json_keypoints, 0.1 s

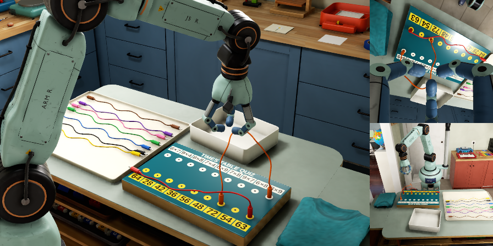R 396 -223 1074, 2 8 -100, 11 99 8, 20, tips 0 -19 131, 15 9 131, -15 9 131. Base. Camera -496 -724 1669, 71 50 -49, 57 -82 -2
{"arm": {"points": [394.0, -232.7, 1193.6, 393.7, -242.7, 1072.4, 398.1, -203.3, 1075.6], "thumb": [0.0, -19.0, 131.3], "index": [15.3, 8.6, 130.5], "middle": [-14.7, 8.6, 130.8]}, "base": [0.0, 0.0, 0.000]}

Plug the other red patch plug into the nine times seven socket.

{"arm": {"points": [393.4, -196.0, 1181.5, 386.8, -195.0, 1060.4, 404.6, -163.6, 1065.1], "thumb": [0.0, -17.9, 131.0], "index": [15.2, 8.3, 130.5], "middle": [-14.5, 8.6, 130.7]}, "base": [0.1, -0.1, 0.000]}
